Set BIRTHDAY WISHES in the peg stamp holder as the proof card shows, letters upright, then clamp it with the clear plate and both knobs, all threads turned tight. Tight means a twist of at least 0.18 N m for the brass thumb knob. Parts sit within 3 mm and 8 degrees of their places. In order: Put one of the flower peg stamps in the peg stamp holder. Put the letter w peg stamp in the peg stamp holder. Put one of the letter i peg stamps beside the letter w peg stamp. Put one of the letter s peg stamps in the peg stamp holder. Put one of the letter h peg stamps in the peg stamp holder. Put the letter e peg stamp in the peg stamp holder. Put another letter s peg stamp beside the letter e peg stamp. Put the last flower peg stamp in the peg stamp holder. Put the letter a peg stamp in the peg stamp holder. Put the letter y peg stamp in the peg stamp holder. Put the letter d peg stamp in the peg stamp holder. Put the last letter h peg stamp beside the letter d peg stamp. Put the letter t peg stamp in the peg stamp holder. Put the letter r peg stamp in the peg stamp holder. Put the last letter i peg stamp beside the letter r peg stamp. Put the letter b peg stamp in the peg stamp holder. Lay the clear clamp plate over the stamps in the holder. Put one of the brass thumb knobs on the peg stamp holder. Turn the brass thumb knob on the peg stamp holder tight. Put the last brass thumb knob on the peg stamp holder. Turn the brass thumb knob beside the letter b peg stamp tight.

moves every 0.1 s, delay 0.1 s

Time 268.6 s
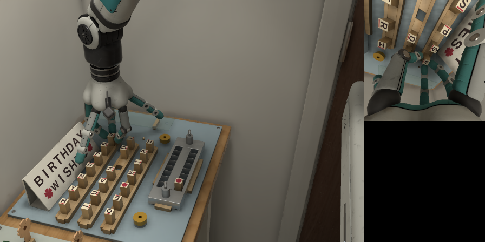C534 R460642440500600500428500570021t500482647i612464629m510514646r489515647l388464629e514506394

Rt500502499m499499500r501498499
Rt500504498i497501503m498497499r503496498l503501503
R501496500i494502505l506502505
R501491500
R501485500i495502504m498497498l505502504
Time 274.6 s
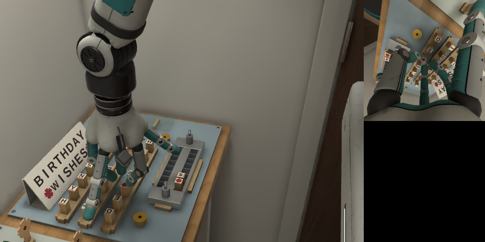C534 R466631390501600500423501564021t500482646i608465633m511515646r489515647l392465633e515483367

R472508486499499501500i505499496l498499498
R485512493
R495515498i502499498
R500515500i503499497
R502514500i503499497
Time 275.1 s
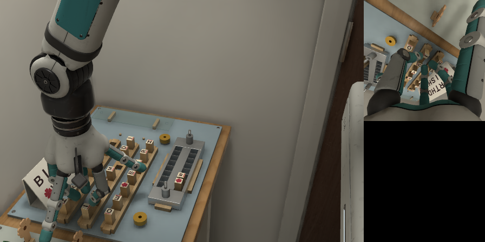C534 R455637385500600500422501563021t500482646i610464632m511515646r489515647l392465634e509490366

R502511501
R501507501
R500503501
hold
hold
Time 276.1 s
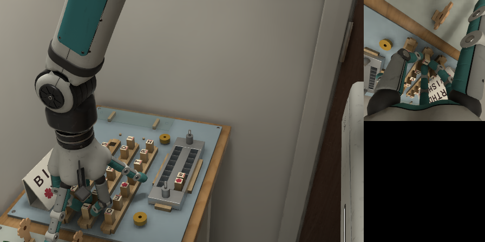C534 R456641385500600500422500563017t500484646i612463630m510513646r490513647l392465633e507492367

Rt500502499i499500501m498498499r502497499l496499496
Rt500502498i497501503r501498498l498499498
R501498500t500503498i496501503m498497498r502497498l500500499
R501494500i496501503r501498499l501500500
R501488500i497501502r501499500
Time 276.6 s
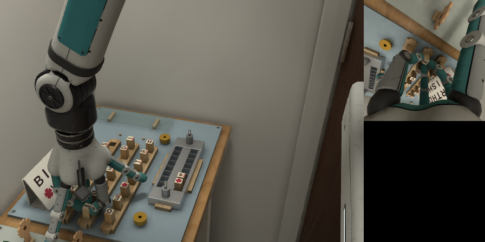C534 R456641385500600500422500563012t500486646i609464633m509512646r492510646l394465635e507492366

R501482501i495502504l499499499
R502477501i495502504l497499498
R507477503i495502504
R513480507
R525487515
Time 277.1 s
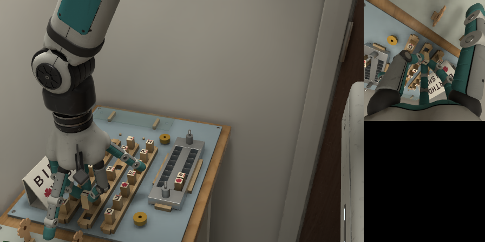C534 R457631386500600500422500563012t500486646i603467637m509512646r492510646l394465636e514484365

R537493521
R547497526
R553499529
R555500531
R553500530
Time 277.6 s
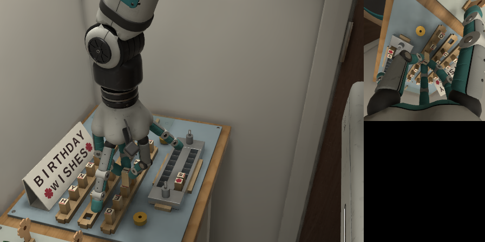C534 R479629398500600499422500563012t500486646i602467638m509512646r492510646l393465635e525478373

R547501526
R539502521
R527502514501501499500m498496498r502500499
R515502508
R506501503
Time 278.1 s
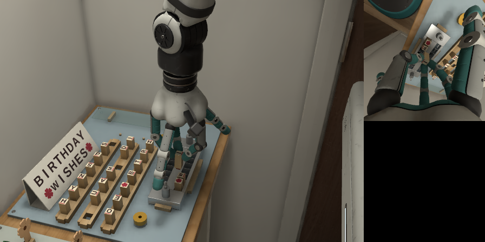C534 R499630409500600500423500564012t500486646i602467638m509512646r493510646l393465635e533476380

hold
R501499500
hold
R501500500
R501505500
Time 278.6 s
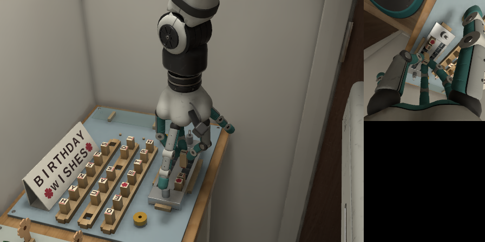C534 R500630410500600500423500564012t500486646i602467638m509511646r493510646l393465635e533476380

R501510499500501500500
R501512499500502500500
R501511499
R502510500
R501509500
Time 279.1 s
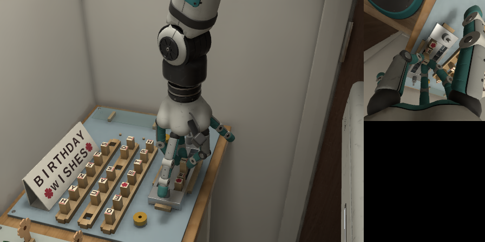C534 R500636410500600500424500565012t500486646i602467638m509511646r493510646l393465635e530480383

R501508500
R500508500
R500507501
R501507500
R501504500
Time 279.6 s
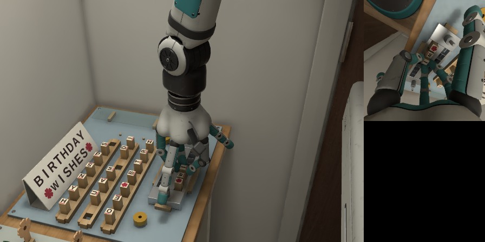C534 R500641410500600500424500565012t500486646i602467638m509511646r493510646l393465635e527483385

hold
hold
hold
Rt500501500m499498499r501500500
Rt500501500m500499500r500499500
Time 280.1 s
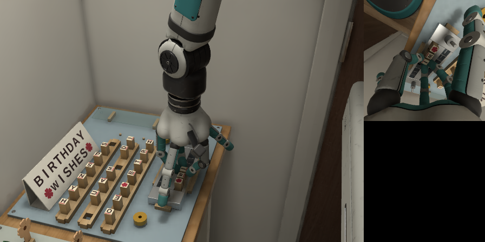C534 R500641410500600500424500565012t500486646i602467638m509511646r493510646l393465635e527483385

Rt500499500m500501500r500501500
Rm501501500r499501500
Rt500499500r499502500
Rt500498500m501501500
Rm501501500r499502500
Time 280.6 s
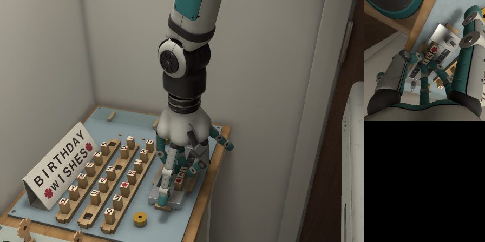C534 R500641410500600500424500565015t500484646i602467638m510513647r492512646l393465635e527483385

Ri502499498m501502500r498502500l499500499
Rt500499500i506498495r498502500l496499497
Ri508497493l495498496
R501497500i508498494r499502501l495498496
R501492500t500499501i505498496r499501501l497499497
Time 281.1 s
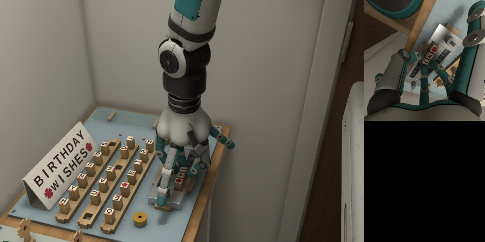C534 R500641410500600500424500565019t500483646i609465632m511514647r490514646l389464631e527483385

R501486500i504499497
R501481500
R496480502
R487482506
R474487513500499500500
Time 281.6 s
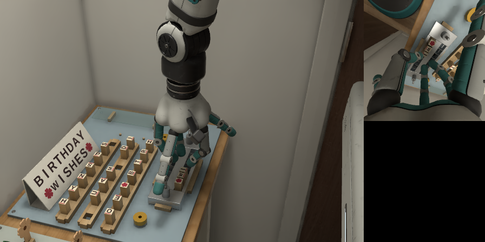C534 R498632411500600500424500565021t500482647i613463629m511515647r489515647l388463629e531478381

R463493519
R454498523
R448499526
R447500526500499501500
R449500525
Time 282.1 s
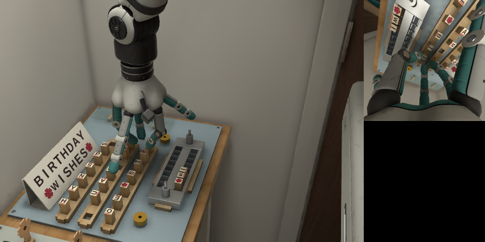C534 R473631423501600500423501564021t500482647i613463629m511515647r489515647l388463629e522487384

R457502522500499501500
R466506518
R479511511
R490514505
R498515501
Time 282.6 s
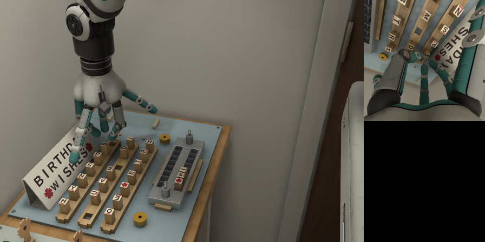C534 R457635431500600499423501563021t500482647i613463629m511515647r489515647l388463629e514499388

R501515500
R501512500
R501509500
R501505499
hold
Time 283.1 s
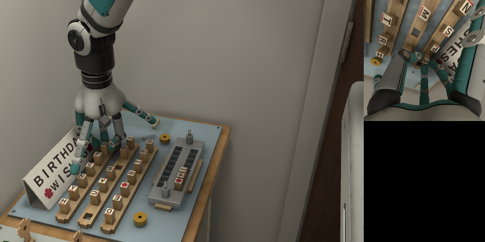C534 R457641431500600500423500563021t500482647i613463629m511515647r489515647l388463629e512503390

hold
R501499500
hold
Rt500504500m498497500r502497500
Rt500502499m499499499r501499499
Rt500504498i498501502m498497498r502497498l503501503
Rt500503500i499500500m498498500r502498500l499500500
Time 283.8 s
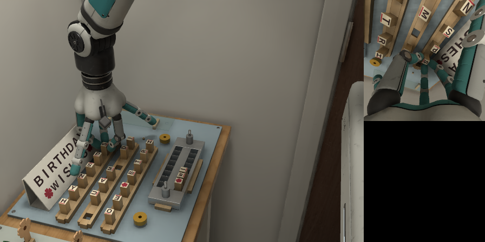C534 R457641431500600500423500563016t500484646i613464629m510513646r491513646l388463630e512503390

Rt500501500m499500500r500499500
Rt500502499i498500502m499499499r501499499l501500501
R501496500t500503498i496501503m498497498r502498499l503501503
R501492500l504501503
R501485500l504501503
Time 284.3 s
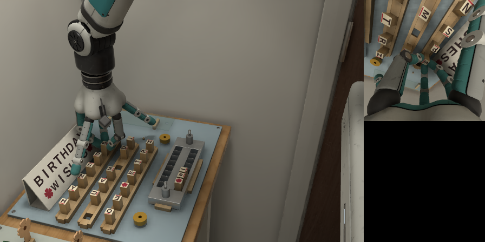C534 R457640431500600500423500563012t500486646i607465634m509512646r492511646l391464632e512502389

R501479500
R504477499i502499498l505502503
R508478497l505502504
R518483493
R530489488
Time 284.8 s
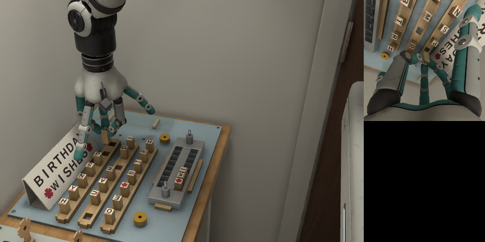C534 R460630430500600500423500563012t500486646i603466638m509512646r492511646l397467637e517494387

R542495483
R551498480
R555499479
R555500479
R551501480500500499500
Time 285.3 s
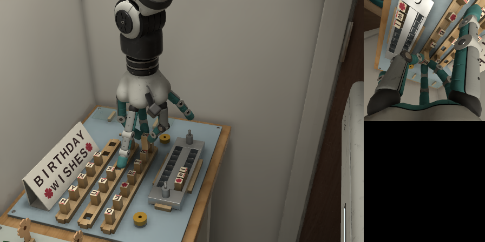C534 R486629420499600500423499563012t500486646i603466638m509512646r492511646l398467638e528481383

R545502483
R534502487
R520502492
R509501496i504499497m499496499r501499499
hold
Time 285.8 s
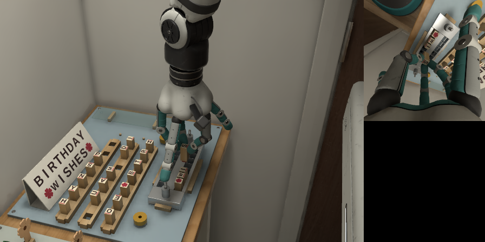C534 R501630414500600500423500563012t500486646i603466638m509512646r493511646l398467638e534476382

hold
hold
R501505500
R500510500
R500512501
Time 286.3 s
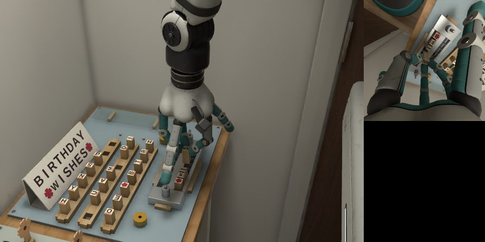C534 R501632414500600500423500563012t500486646i606465635m509512646r493510645l398467638e533478383

R500511501
R501510500
R501509499
R501508499
R501507500
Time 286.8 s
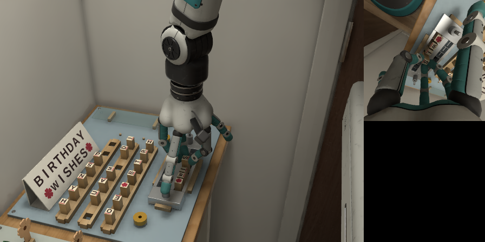C534 R501638414500600500423500563012t500486646i606465635m509512646r493510645l398467638e530482386

R502508500
R502507500
R501504500r500501500
hold
Rm497496497
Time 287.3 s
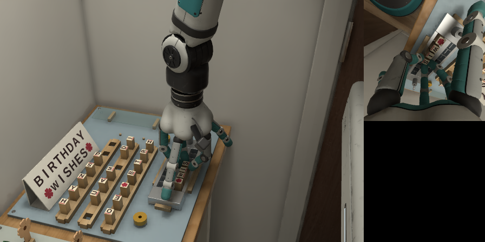C534 R501641414500600500423500563012t500486646i606465635m509512646r493511645l398467638e528484387

Rt500502500m497497498r500499500
Rt500501500m498498499
Rt500501500m500499500r500499500
Rt500500499m501500500r500501500
Rt500499499m501501500
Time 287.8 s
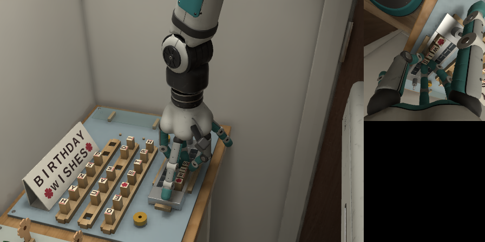C534 R501641414500600500423500563013t500486647i606465635m509512647r492510646l398467638e528484387

Rm501501500r499502500
Rt500499500m501501500r499502500
Rt500498500m501501500
Ri501500499m501501500l498499499
Rt500498501i504499497m501501500r498502501l494498495
R501495499i505499496m500501500l492498494
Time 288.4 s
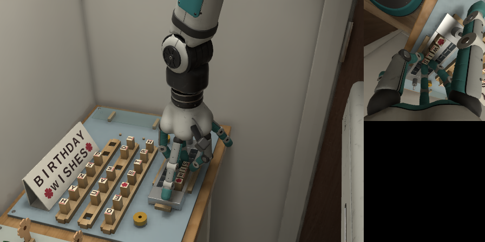C534 R501641414500600500423500563017t500483646i606465636m511514647r491513645l396466637e528484387

R501489499t500499501i504499497m500501500l496499496
R501483500t500499500i504499497l493498493
R500480501i504499496l496499497
R495481505500505500500r499501500l495498495
R488484511500512500500l496498496
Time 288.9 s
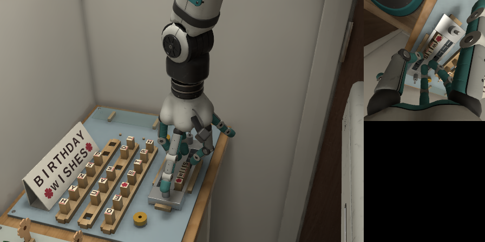C534 R501634414500600500423500564020t500482647i611464631m511515647r490514646l391465633e532479384

R478490519500520500500l497499497
R471495526500527500500
R467499529500530500500
R468501529500530500500
R474505524500525501500
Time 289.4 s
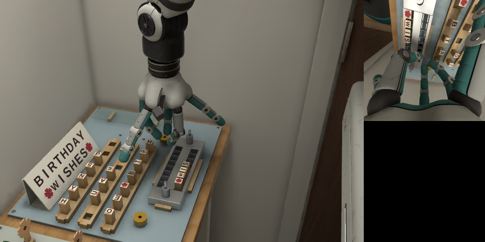C534 R487631427501600500457500590021t500482647i613464629m511515647r489515646l388464630e527485387

R482509517500518501500
R491513508500510501500
R497515502
R501515500
R501513499
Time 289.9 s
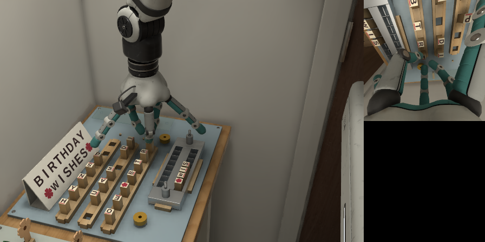C534 R480637433500600499479501598021t500482647i613464629m511515647r489515646l388464630e523492392

R501510499
R501507500
R501503500
hold
hold
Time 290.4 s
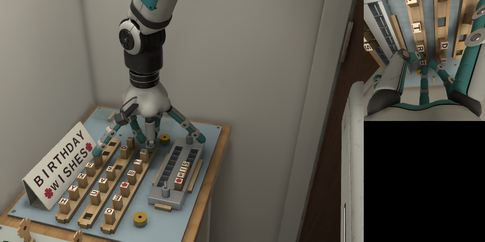C534 R480641433500600500479500598021t500482647i613464629m511515647r489515646l388464630e522495393

hold
R500499499t500504500m498497500r502498500
Rt500505500m497496500r503497500
Rt500505500r503497500
Rt500501500m499499500r500499500
Rt500503498i497501503m498498498r501497498l503501502
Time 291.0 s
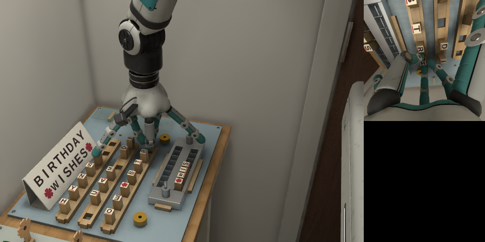C534 R480641433500600500479500598014t500486647i613464629m508511647r491513647l388464630e522495393

Ri495501504l506502505
Rt500504499i494502505m498498499r502497499l506502505
R501498499t500503499i494502505
R501494499i495501504l504501503
R501489500i495501504l504501503
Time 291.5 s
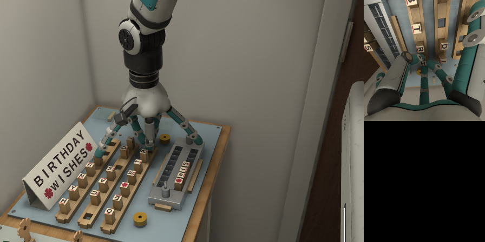C534 R480641432500600500479500598011t500487646i606466635m507510646r491513647l394466635e522494392

R500482500i496501503r502497498l504501503
R501477499500501500500
R504476497500506499500
R507479496500515499500
R512487493500529500500
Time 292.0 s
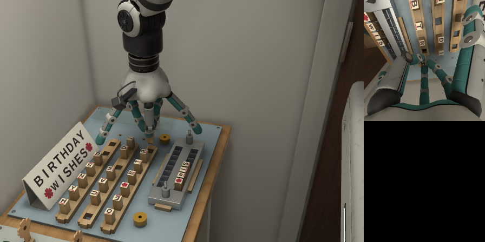C534 R481630432500600500489500599011t500487646i602467638m507510646r491513646l398467638e526487389

R519494488500541500500
R524498485500548500500
R526498484500549500500
R528499483500549500500
R527500483500549500500
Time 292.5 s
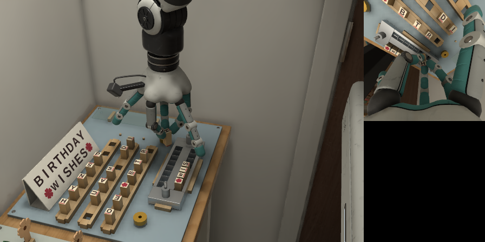C534 R493629424500600500567500574011t500487646i602467638m507510646r491513646l398467638e532480385

R524501485500548500500
R520502487500545499500t500502499m498499499
R514502491500532499500
R508502495500518500500
R504501498500508500500
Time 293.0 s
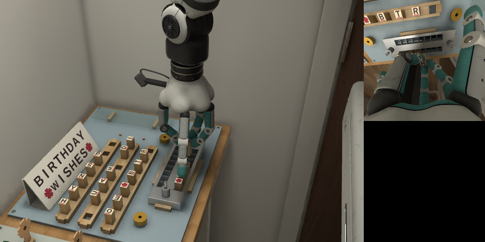C534 R502630418500600500599500517011t500487646i602467638m507510646r491513646l398467638e535477384

hold
hold
R500504500500499500500
R500509500500498500500
R500512500
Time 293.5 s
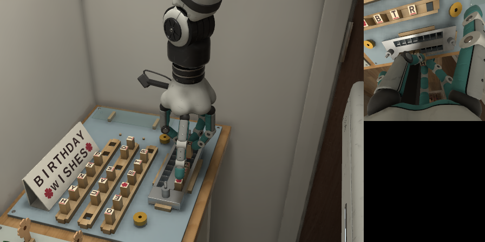C534 R502632418501600500599499516011t500487646i602467638m507510646r491513646l398467638e534479385

R501511500
R501510500
R501509500
R501508500
R501508499
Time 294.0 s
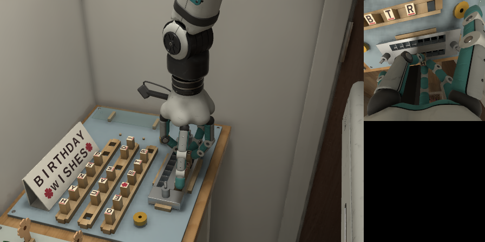C534 R502638419501600500599499516011t500487646i602467638m507510646r491513646l398467638e531483388

R501508499500500501500
R501507500
R501504500
hold
hold
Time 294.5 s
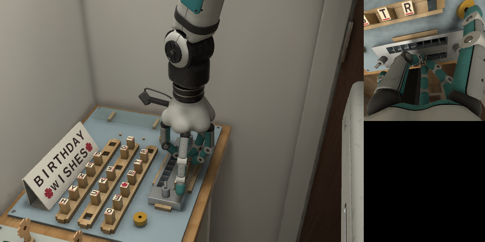C534 R502641419500600500599500516011t500487646i602467638m507510646r491513646l398467638e530485390

Rt500501499r501498499
Rt500501500m499500500r501499500
Rt500499500m500501500r500501500
Rm501501500r500501500
Rt500499500m501501500r499501500
Rt500499500m501501500
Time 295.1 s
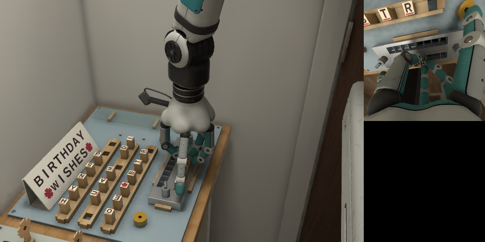C534 R502641418500600500599500516013t500486647i602467638m507510646r491514647l398467638e530485389

Rt500497500m502503500r498502500
Rt500496500i503499497m503503500l497499498
Ri507498495m503503501r499501500l493498495
Ri509497493l492497493
R501498500i507498494l493498494
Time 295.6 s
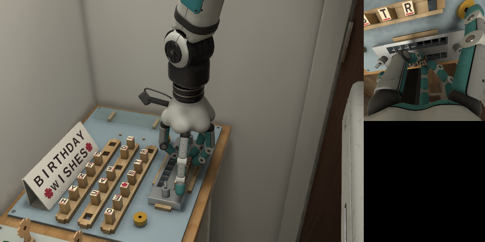C534 R502641418500600500599500516020t500482647i607465634m510514646r489515647l394466635e530485389

R501495500i504499497l495498496
R501490500i503499497m500501500
R501484499
R499480498500498500500
R493480494500489500500
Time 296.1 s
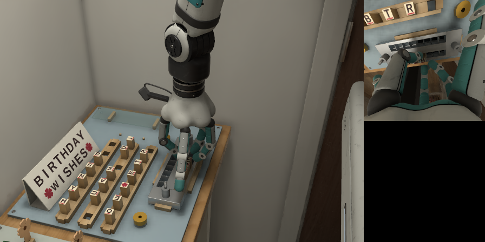C534 R502636418500600500599500516021t500482647i612464630m510515647r489515647l388463629e532480386

R486484487500477500500
R476490478500465500500
R467496471500456500500
R460499466500452500500
R457500463500452500500
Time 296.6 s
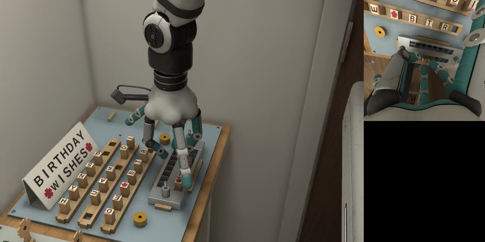C534 R490630408500600500574500568021t500482647i613463629m510515647r489515647l388463630e527479377

R459500464500452500500
R462500467499453500500
R470504473499459501500
R478509481499467501500
R489513491499481501500
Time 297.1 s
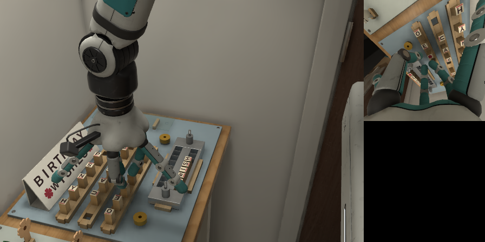C534 R470632391500600501500499600021t500482647i613463629m510515647r489515647l388463630e517483368

R497515497499493500500
R501515500
R501514500500500501500
R501511500
R501506501
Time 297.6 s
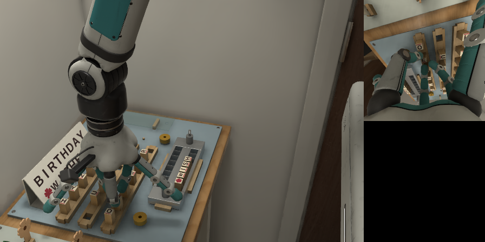C534 R467640389500600500488500599021t500482647i613463629m510515647r489515647l388463630e512488370

R501503501
hold
hold
R501499500
hold
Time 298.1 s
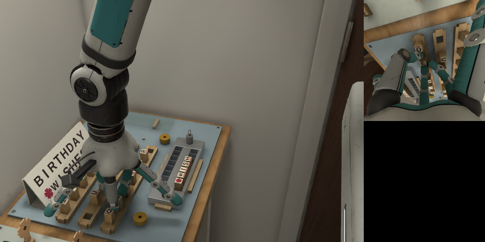C534 R467641389500600500488500599021t500482647i613463629m510515647r489514646l388463630e512489370

hold
Rt500501500m500499500r501500500
Rt500504500m498497500r502497500
Rt500505500m497496500r503496500
Rt500502499i499500501m499498499r501498499
Rt500504498i495502504m498497498r502497498l503501502
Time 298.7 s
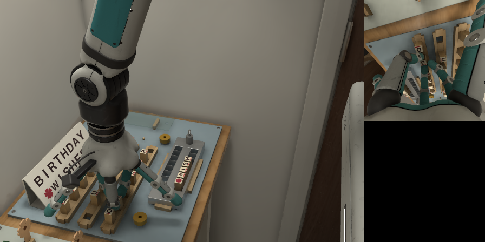C534 R467641389500600500488500599014t500485647i613463629m509512647r491512647l388463630e512489370

Ri494502505l504502504
Ri494502505m498498499l505502505
R501496500i495502504l506502505
R501491500i495502504r502497499l503501502
R501484500l501500501
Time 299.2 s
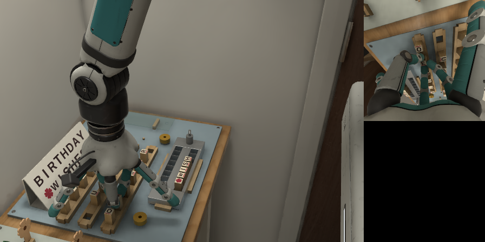C534 R467640389500600500488500599012t500486646i605466636m508511645r491512646l395466636e512487370

R502478500i497501502l502501502
R504476503500504500500
R508478507500510500500l501500500
R517485515500523499500
R527492524500537500500
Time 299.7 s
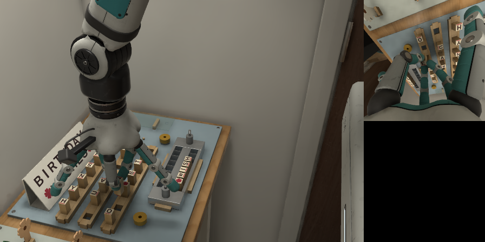C534 R471629392500600500506500600012t500486646i602467638m508511645r492512646l397467638e520480369

R535497533500544500500
R542499539500547500500
R544499541500548500500
R545500540500547500500
R541501536500546499500
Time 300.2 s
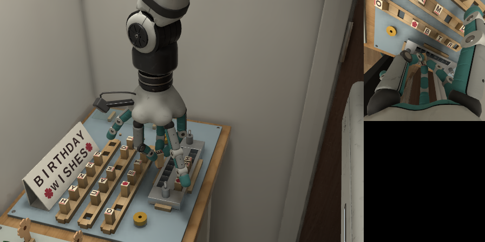C534 R492629412499600499579501561012t500486646i602467638m508511645r492512646l399467639e531477380

R535502531500545499500
R524502522501534499500
R514502513501520500500
R506501505501509500500
hold
